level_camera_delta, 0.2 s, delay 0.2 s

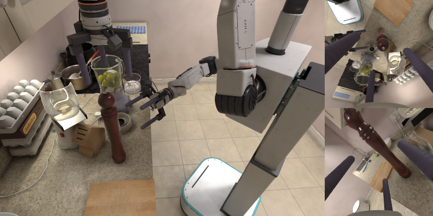R -92 516 546, -70 0 -71, -71 -6 70, 116. L -157 283 475, 0 100 0, -64 0 -77, 116. Camera 727, 1 66 75, 100 -2 0

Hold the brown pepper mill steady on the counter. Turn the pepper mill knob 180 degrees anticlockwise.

done
